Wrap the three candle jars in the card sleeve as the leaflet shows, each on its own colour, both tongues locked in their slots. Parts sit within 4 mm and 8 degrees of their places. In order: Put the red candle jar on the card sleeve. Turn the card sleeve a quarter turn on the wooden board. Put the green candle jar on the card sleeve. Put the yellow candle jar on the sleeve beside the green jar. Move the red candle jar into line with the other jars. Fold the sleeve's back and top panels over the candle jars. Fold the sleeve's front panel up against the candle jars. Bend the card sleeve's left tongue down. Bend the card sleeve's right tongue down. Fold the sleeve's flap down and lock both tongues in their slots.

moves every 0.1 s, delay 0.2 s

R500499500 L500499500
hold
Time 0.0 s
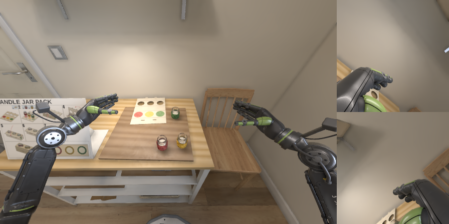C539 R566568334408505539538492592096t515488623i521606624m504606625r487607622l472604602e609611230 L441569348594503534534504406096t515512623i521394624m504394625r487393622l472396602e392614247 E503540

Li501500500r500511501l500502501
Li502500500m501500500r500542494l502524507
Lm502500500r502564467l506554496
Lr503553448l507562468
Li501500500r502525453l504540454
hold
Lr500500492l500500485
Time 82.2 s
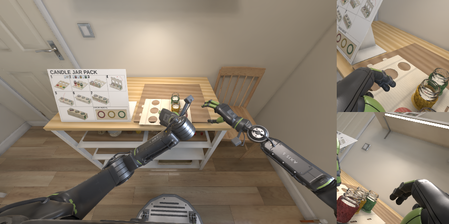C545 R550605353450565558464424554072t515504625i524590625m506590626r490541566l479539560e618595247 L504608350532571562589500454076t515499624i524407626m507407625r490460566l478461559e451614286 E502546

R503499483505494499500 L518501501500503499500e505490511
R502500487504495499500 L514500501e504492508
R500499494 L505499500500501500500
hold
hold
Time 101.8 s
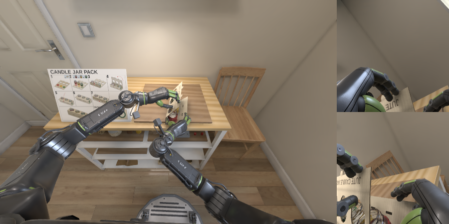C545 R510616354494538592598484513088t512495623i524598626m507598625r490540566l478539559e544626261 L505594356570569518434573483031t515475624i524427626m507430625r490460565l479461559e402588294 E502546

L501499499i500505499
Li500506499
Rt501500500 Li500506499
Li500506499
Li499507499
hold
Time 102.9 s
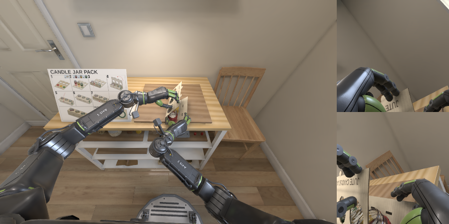C545 R510616354494538592598484513088t515495624i524598626m507598625r490540566l478539559e544626261 L504593356571568518434573483032t515477624i524429626m507430625r490460566l478461559e402588294 E502546

R495499496500508505500t500505500i500496500m500495500e490494511 L489499497500502501500i499508498
R495500497500509508500i500496500e488492513 L495500498
R496498498500507509500t500506500i500498500m500497500e491493511 Li499508499
R498497499500504508500t500501500i500498500m500499500e495495508
R500497500500502506500
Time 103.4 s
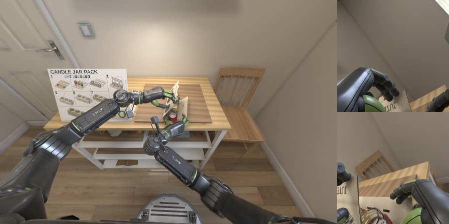C545 R508616353502537593600495500073t515503624i524591626m506591625r490540566l478539559e540623267 L500593355571569517433573484031t515477624i524430625m507430625r490460566l478461559e400588292 E502546

hold
hold
Rt500499500
Li500505499
Li500504499
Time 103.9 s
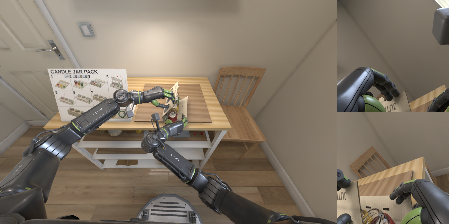C545 R508615353502538593600500498072t515504624i524591626m506590625r490540566l478539559e539622268 L500593355570569517433572485030t515477624i523432625m507430625r490460566l478461559e399588292 E502546

hold
Li499503499
hold
Li500502499
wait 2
Li500502500
hold
R501499499501498501500 L503501499499501503500
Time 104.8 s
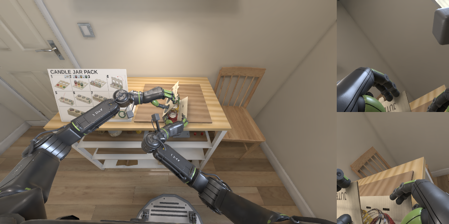C545 R508616353501538593600500498073t515503624i524591626m506590625r490540566l478539559e539622268 L500593355570569517433572485031t515477624i524431625m507430625r490460566l478461559e400588292 E502546

R501500500503496501500e511501503 L507503499499502506500
R501501501504494502500e518500506 L511505499499503509500
R502501502505493503500 L513506499498504511500
R501500502506493504500 L514507499498504513500i499504499
R501500501505494503500 L514508499498504515500
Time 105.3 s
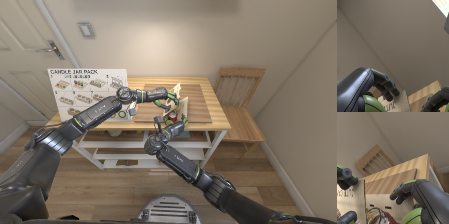C545 R508616354494533594600502505073t515503624i524591626m506590625r490540566l478539559e544623269 L503595355564576513425565486032t515477624i524429626m507430625r490460566l478461559e401584295 E502546

R501500500503496501500 L512508499498505515500
L511508499498504514500
L510508499499503512500
L507505499500502509500t500498500m500501500
L504503498500501503500t500495500i499500500m500505500
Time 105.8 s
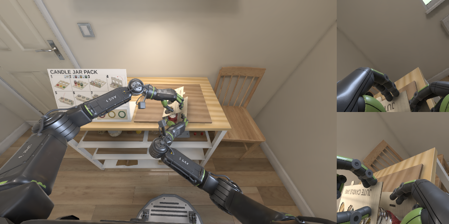C545 R507616355486527595599505513073t515503624i524591626m506590625r490540566l478539559e549624267 L509601354541591504409541491031t515477624i524430625m507430625r490460566l478461559e410573305 E502546

L500501498500501497500i500499500
L497499497501500492500t500499500i501500500m499500500
L496498497501500489500t501492498i500505499m500503499r500500499l500500499
L497499496501500488500t501492498i500507499r500500497l500500497
L498499496501500488500t501491498i499506499m500504499l501500497
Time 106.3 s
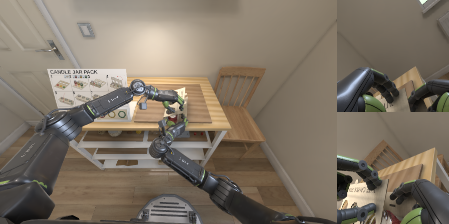C545 R507616355486527595599505513073t515503624i524591626m506590625r490540566l478539559e549624267 L509602354545589504411545492025t515472624i524430625m506434625r490460566l478461559e410574304 E502546

L498499497501500490500t501494499i500504500m500503499r500500497
L500499498501500494500t501494499i500503500m500504499r500500497l501499498
Lt501494498i500504499m500504499l500499498
Lt499510503i500498501m500497502r500500502l500500502
L501499499t499514503l500500502
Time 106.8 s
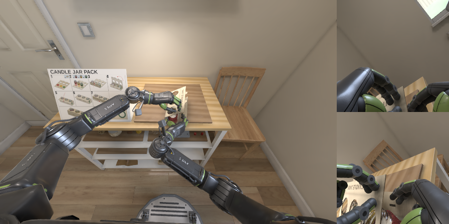C545 R508616355486527595599505513073t515503624i524591626m506590625r490540566l478539559e550624267 L508601353559580506420559493005t516460622i523439624m506440623r490460561l479460555e407583299 E502546

Lt498517504
L500499499500500498500t499512502r500500502l500500502
R501499500 L500498498500500496500r500500502
L500499498500500496500
hold
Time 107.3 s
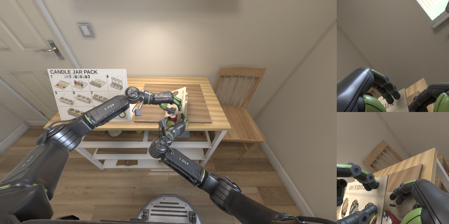C545 R508616355486527595599505513073t515503624i524591626m506590625r490540566l478539559e549624267 L508601353562579506422562493024t514475625i523436625m506436626r490460565l479460558e407585299 E502546

Lt501501500l500501501
Lt501500500
Lt501499500
Lt501498500
Lt501497500
Lt502497499
Rt501499500 L501499498t502497499
L502499497t501497499
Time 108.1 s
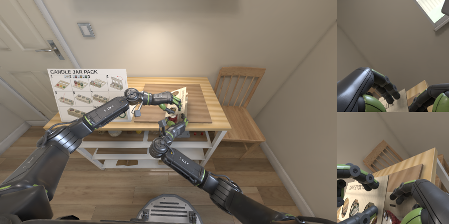C545 R508616355486527595599505513072t515503624i524591626m506590625r490540566l478539559e550624267 L508601353563578506423563493022t515473625i523436625m506436626r490460566l478461560e407586298 E502546

Lt501498500
hold
hold
hold
R500500498500502501500t501503500m500499500 L503500500500501507500
R499501498500503501500t501508500i500498500m500497500r500500499l501500499e496497505 L505501501499501513500
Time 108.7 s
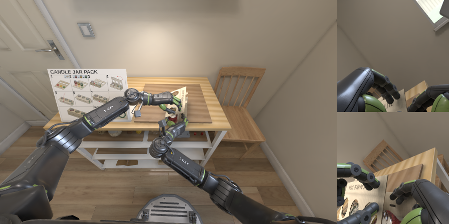C545 R508616355486527595599505513073t515503624i524591626m506590625r490540566l478539559e550624267 L508601352563578506423563493019t515470624i523436625m506436626r490460566l478461560e407586298 E502546

R499502498500502500500t501515500i500494500m500493500r500500497l501500497e498497506 L505500501499500515500
R500503499t500515500i500493500m500492500 L504500501499500514500t499504500i500497500m500497500
R499503499t499497500i500498500m500499500r500500501l500500501 L502500501499500511500t499505500
R499502499t499491500l500500502 L499500501500500507500t499507500i500495500m500495500
Rt499489500 L497500501500500505500t499504500i500496500
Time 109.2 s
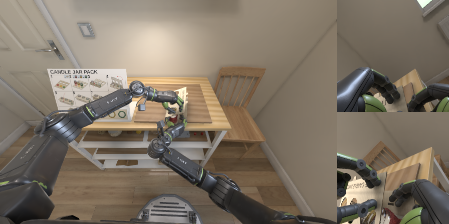C545 R507618354489527596599505510053t516516624i523585626m506583625r490540564l479539557e548623268 L509602353542590503410543493023t516472624i523434625m506434626r490460566l478461560e409574304 E502546

Rt500496500l500500501 L497499502500500505500t499505500i500494500m500495500
L498499502500500506500t500503500i500495500
L499500501500500505500t500505500i500493500m500495500
L498501502500500504500i500494500
L497501504500499503500t500505500i500492500m500495500
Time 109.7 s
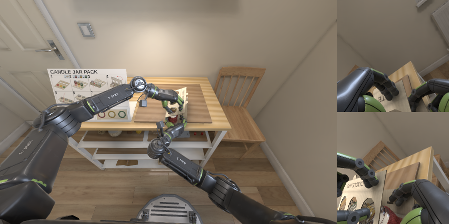C545 R507618354489527596599505510064t515508625i524586626m506586625r490540566l479539560e548623268 L507603354533594503406534493036t515478624i523426625m506427626r490460566l478461560e410570306 E502546

L496501505500499503500t500504500
Rt500499500 L496502505t500506500i500493500m500495500
L497502504500499502500
L497502504500499502500t500506500i500494499m500495499
L497502505500499501500
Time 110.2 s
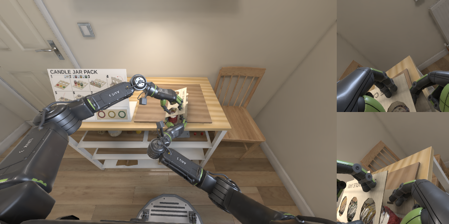C545 R507618354489527596599505510064t515508625i524586626m506586625r490540566l479539560e548623268 L504604357529596503405530492050t515485624i524417625m507421626r490460566l478461560e411569307 E502546

Rt501498499 L497503506500498500500t500505500i500494500m500494500
L497503506500497499500i500496500
L496503506t500505500i500495500m500494500
L496503506500498499500i500497500
L497503506500497499500t500506500i500496500m500495500
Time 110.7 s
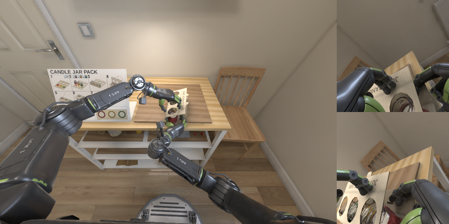C545 R507618354489527596599505510064t515507624i524586626m506586625r490540566l479539560e548623268 L502606361529596504405529488066t515492624i524409625m507414625r490460566l478461560e411569307 E502546

Rt500499501 L498504505501497498500
L498504504501498496500t500505500i499496500m500496500
L497504504501498496500i499498501
L497504505501498496500t500505500i499497501m500495500
L498505504501498495500
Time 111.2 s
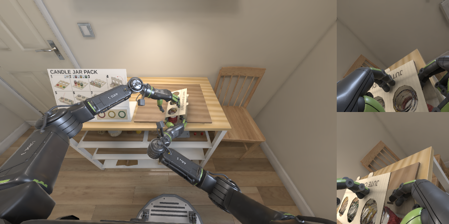C545 R507618354489527596599505510064t515507625i524586626m506586625r490540566l479539560e548623268 L500608364534594505407534485077t515498624i524404625m507408625r490460566l478461560e411572306 E502546

L499505504501497496500
L499502502501498498500i500501500
L500500500i500502500
L501500499500500500500
Li500503500m499501500
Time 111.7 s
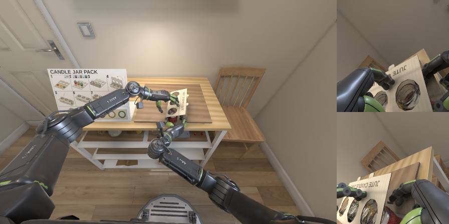C545 R507618354489527596599505510065t515507625i524586626m506586625r490540566l479539560e548623268 L499610366540591508410541482085t515503624i524401625m507404625r490460566l478461560e409576304 E502546

L502500499500500500500t500499500i500501500
R501499499t500500499 L504502498501500498500i500503500
R501500499 L506505498501500496500
L505507498501500495500i500503500
R501500499 L504507499501500495500m501500500
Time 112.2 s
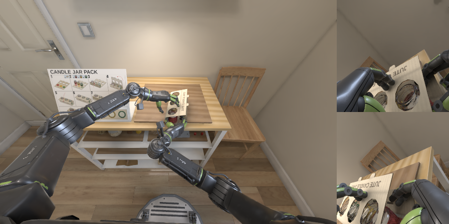C545 R507618354489527596599505510063t515508624i524586626m506586625r490540566l479539560e548623268 L501611366543590509412544482082t515502624i523404625m506405625r490460566l478461560e410578303 E502546

Rt499498500 L503506499501501495500i500502500
Rt499498501 L503505499501501496500m501501500
L503504499501500497500
Rt499497501 L502504498501500497500i501501501
R501499500t499497500 L502505498501500497500
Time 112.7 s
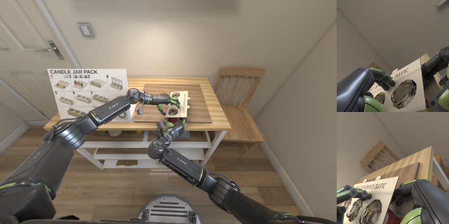C545 R507618354489527596599505510063t515508625i524586626m506586625r490540566l479539560e548623268 L502614366551585510416552483081t515502624i523406625m506405625r490460566l478461560e411584301 E502546

L502505499500500497500
L502502499500500498500
Rt500504500i500497500m500497500r500500499l500500499
Rt500510500i500494500m500494500r500500497l501500497 Lt500499500
Rt501511500
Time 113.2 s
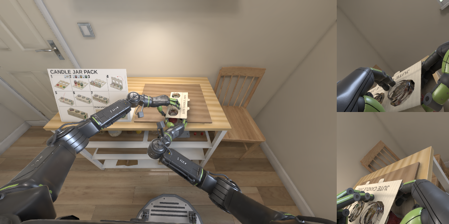C545 R507618354489527596599505510063t515508625i523586626m506586625r490540566l479539559e549623268 L503616366555583511419556484081t515502624i524406626m507405625r490460566l478461560e412588300 E502546

R501499499500501500500t500496499i500503499m500503500r500500501l500500501 Li500501500
Rl500500502
Ri500505500
Rl500500501 Li500501499
R500498494
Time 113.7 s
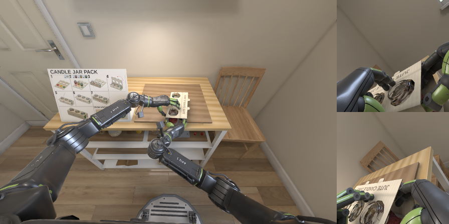C545 R507619354490527596599505509063t515508624i523586625m506586625r490540566l479539559e548623268 L503616366555583511419556484081t515501624i524406626m507405625r490460566l478461560e412588300 E502546

R500498484 Lt501499500
R500498473t500494500i500504500m500504500
R502498466e502510477 Lm499500500
R505498469500499497500e505510475 Li500500501
R510499483499496491500t500499500
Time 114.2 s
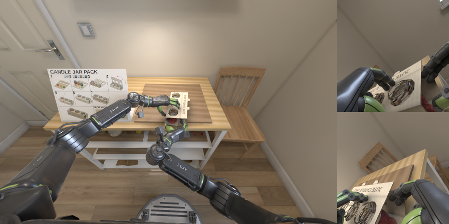C545 R507618344489528596599505510071t515504624i524590626m506589625r490540566l478539560e549626262 L503616366555583511419556484081t515501624i524406625m507405625r490460566l478461560e412587300 E502546

R514499496499493486500 L501500500t500498501i500501501m500502501
R518499501499492484500 L502501500i500502500
R519498502499491485500 L501502500t500499500
R519498502500491485500 L501503500t500496500i500501500m500502500
R518498503500492485500 Lt500492501i500503501m500503500r500499498l500499498
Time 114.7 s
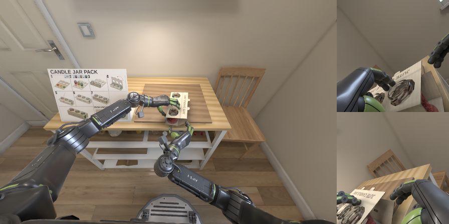C545 R513618340486532594597484520073t515503624i524591625m506590625r490540566l478539560e559628258 L503616366555583511419556484080t515501625i524406625m506406626r490460566l478461560e412588300 E502546

R518498503499492485500 Ll501499498
R518498503499492484500e535488504 Lt500492501m500504500r500500497l501500497
R518499502499492484500 Li499503500r500500497l501500497
R518499503499492485500
R516499505499491485500 Lt500494500
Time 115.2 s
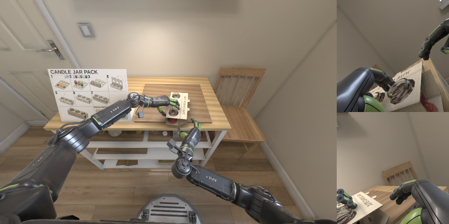C545 R524618342481539590581455537073t515503624i524591625m506590625r490540566l478539560e581622260 L503617366555583511419556484076t515498625i524407626m506407626r491460563l479461557e412588300 E502546

R513499510500493488500 Li500502500r499499499l500499499
R511501518500497494500 Lr499499498
R508501522500499498500e505493511 Lt500494500m500503499l500499499
R504497521e500494513 Lt500495500i500501500m500502500r500499498l500499498
R499493517e496497512 Lt500497500l500500499
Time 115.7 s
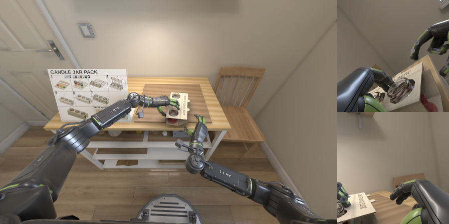C545 R530618349480544588568442545073t515503624i524591625m506590625r490540566l478539560e591617261 L502617366555583511419556483074t515498625i523408626m506408626r490459560l479460555e412588300 E502546

R494489510 Lt499498500i501500500m500501500r500500501
R490487504 Lt499499500m499500500l500501502
R488487502 Lt499499500i500499500r500501502
R486488502t502501501 Lr500500502l501501502
R485491502t503501501 Lt500499500m501500500r500500502l501500502
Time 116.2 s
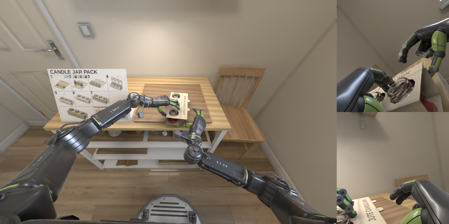C545 R527613356480544588568442545073t513502624i524591625m506590625r490540566l478539560e587615268 L503617366555583511419556483075t515498624i524408626m506408625r490459561l478460555e412588300 E502546

R487494501t505501501 Lm501499500r500500502l501500502
Rt506501501 Lt500499500
R497498499t507500500 Lr500501501
R499499499t507499500 L501500499r500501501l500500501
Rt508498500 Lt501499501
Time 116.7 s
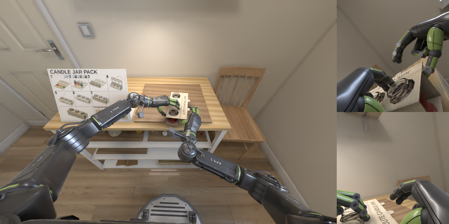C545 R522611356480544588568442545071t512504625i524591625m506590625r490540566l478539560e583616270 L503617366555583511419556484077t514499624i524407626m506407625r490459563l479460557e412588300 E502546

Lr500500501
Rt507497500
hold
Lt502497500m500501500
Rt505497500 Lt502493500i500502500m499503500r500500499l500500499
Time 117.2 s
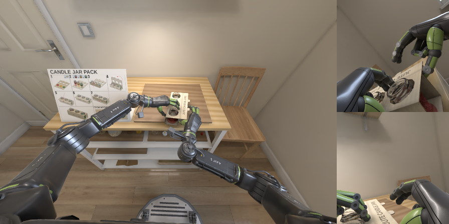C545 R522611357480544588568442545071t516504625i524591625m506590625r490540566l478539560e582616270 L502617366555583511419556484078t514500625i524407626m507407625r490460565l479460558e412588300 E502546

Rt504497500 Lr500500497l500500498
R500499499
R501499498t504497500 Lt502496501m500501500l501500498
R502500498 Lt502497501i499500500r500499499
R502500498t503497499 Lr500499500
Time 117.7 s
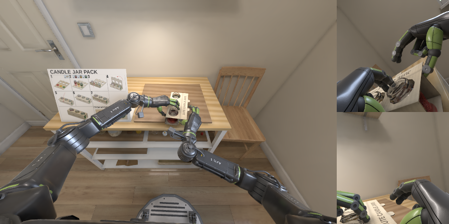C545 R522611357480544588568442545072t516503625i524591625m506590625r490540566l478539560e583616270 L502617366555583511419556484076t514499624i524408625m506408625r490460562l478460556e412588300 E502546

L501502499t502492500i500502500m500503500l500500501
L500507499500500501500
R500499499t501497500 L501507499499500503500
L502505499499500506500i500503501
Rt501496500 L502503500498501509500t500495501l500500499
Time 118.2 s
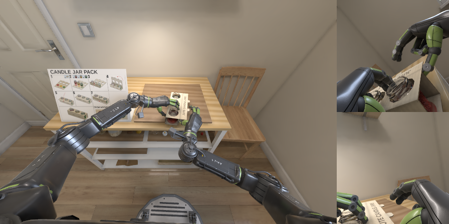C545 R523611356480544588568442545072t517503624i524591625m506590625r490540566l478539560e583616270 L502618366554584511418555484075t515496624i524407625m506406625r490459562l479460556e412588300 E502546

Rt501496500 L502502500497500510500
Rt501496500 L502502500497500510500
Rt501496500 L501502500498500511500t501495500i500505500m500506501
Rt501496500 L501502500498500511500
L500502500498500510500
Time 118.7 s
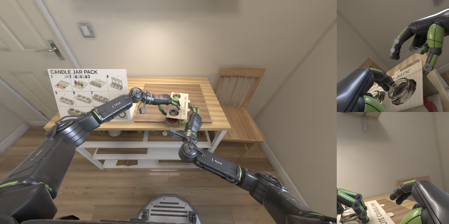C545 R523611357480544588568442545072t516503625i524591625m506590625r490540566l478539560e583616270 L502616367541591508411542483070t515493625i524408626m507407624r490459562l478460556e413580305 E502546

L500503499498500508500t500496500i499504500m499506501
Rt501496499 L499505499t500496500i499504500
Li499504500m499507501
Li500504500
Rt500497500 Lt501496500
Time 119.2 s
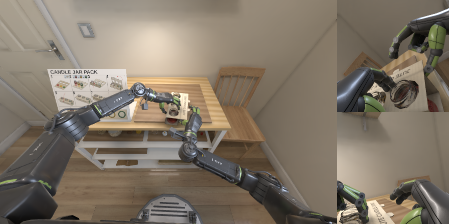C545 R523611357480544588568442545073t515503624i524591625m506590625r490540566l478539560e583616270 L502615367534594507408535483066t515491625i524410626m507408625r490459562l478460556e414576306 E502546

Li500504500
Lr500500499
Rt501498500 Lt500497500r499500500
L497506500t500502500i500501500m500504500r500500502l501500502
L496506500t500506500i500499500m500501501r500501503l500500502
Lt500507499i500498500r500501503
Rt501499500 L497506500t500505500m499502501r500500502l500500502
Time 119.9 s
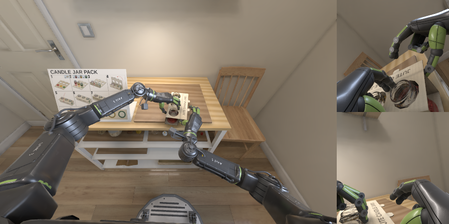C545 R523611357479544588568442545074t515502624i524591625m506590625r490540566l478539560e583616270 L502615367534594507408535483066t515491625i524411625m507408625r490459563l479460557e414576306 E502546

L497506500r500500502
hold
Rt501499500 Lm498505501
Lm498506501l500501501
Rt501500500 Lm498507501
Li499502501
Lm498508501
Lm498509500
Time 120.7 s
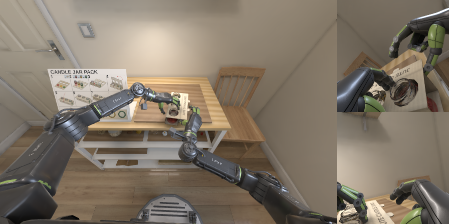C545 R523611357480544588568442545073t515502624i524591625m506590625r490540566l478539560e583616270 L502615367534594507408535483075t515497625i524408626m507406625r490460566l478461560e413576306 E502546

Li500502500
Rt501500499 Li500502499m498510500
Rt500501500 L497506500i500502499
L496508500
R504500499501499498500 Lm498510501
R509501499501496495500t500502500i500499500m500499500e517492498
R513501498502493493500t500512500i500488500m500488500e527487496 Lm498511501
R516500498504491490500
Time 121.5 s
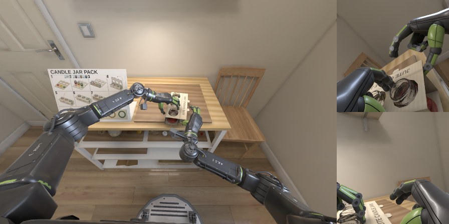C545 R525611356479544587565439546072t515503624i524590625m506590625r490540566l478539560e587615270 L501615367534594507408535483073t515497625i523410625m506407625r490460566l478461560e413576306 E502546

R515499499504490488500t500506500i500494500m500493500 Li500501501m498512501
R511498500504489488500t500506500i500499500m500498500l500500499 Lm498512500
R508496502505489488500t500503500i500498500m500498500l501500500 Li500500501
R506496504504488488500t500505500i500496500m500496500 Lm499512500
R504494505504488488500t500513498i500491499m500492498r500500497l501501498 Li500499500
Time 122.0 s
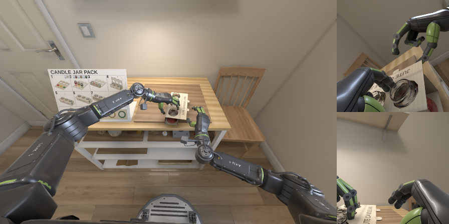C545 R531610356472542586544426551051t515514624i524581626m506580625r490540566l478539559e599608267 L501615367535594507408535483073t515497625i523411626m506408625r490460566l478461560e413576306 E502546

R502492507504489488500t500505500i500497500m500498500r499500500l500501500
R500492509504489488500t500497500i500501500m500502500r500500501l500500501 Lm499512500
R499491510504489488500m500504501e512480506 Li501499500
R499489511504488488500 Li501499499
R499490511504488488500
